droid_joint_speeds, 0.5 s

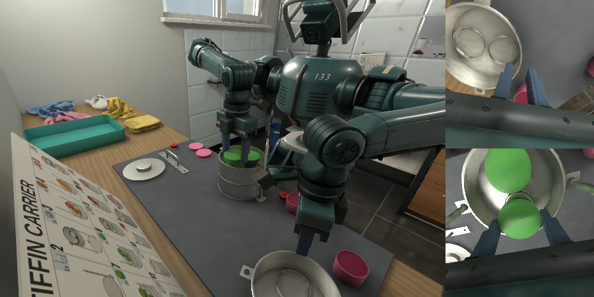R joints 110 13 -103 90 -70 82 -107, 440 2 140, -1 0 -100, 0 100 0, 63. L joints 108 44 -113 84 -76 82 -29, 526 273 100, 0 0 -100, -90 -43 0, 22. Torso joints 346. Base. Camera 815 368 433, -59 -66 -47, -75 66 1

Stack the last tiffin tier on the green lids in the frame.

[-0.08, 0.00, -0.05, 0.03, -0.08, -0.08, 0.03, 0.52, -0.15, 0.01, -0.04, 0.05, -0.12, -0.19, 0.06, 1.00, 0.000, 0.000, 0.000, 0.000]
